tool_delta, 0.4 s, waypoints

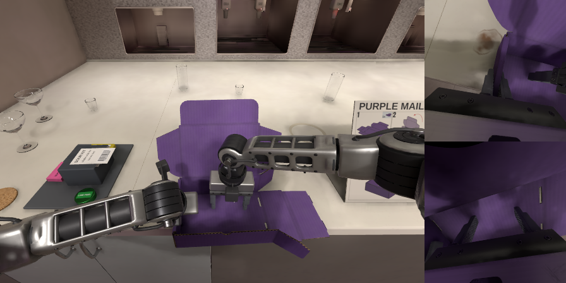R 49 497 337, 0 100 1, 100 0 -3, 80. L -92 472 313, -3 86 51, 100 -1 7, 9. Base. Head -1 38. Camera 512, 0 62 79, 100 0 0

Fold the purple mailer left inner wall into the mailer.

R497501516501499498499 L486499523501499500498 B500500500
